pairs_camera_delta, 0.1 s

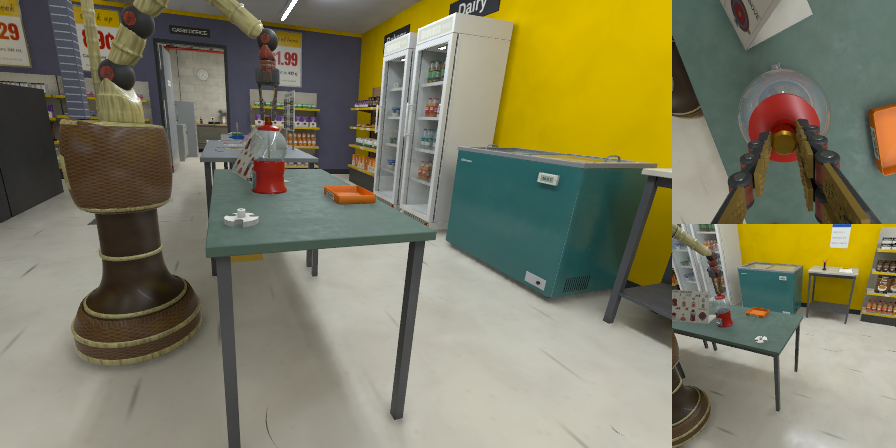R -279 -446 1391, -5 95 30, 99 2 10, 26. Base. Camera 1050, 4 -95 -29

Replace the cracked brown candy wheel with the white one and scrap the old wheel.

position x=-1 y=-1 z=+0 rotation rx=+1.5 ry=-26.2 rz=-8.3 grip=-11 | base forward=+0 left=+0 turn_left=+0.0
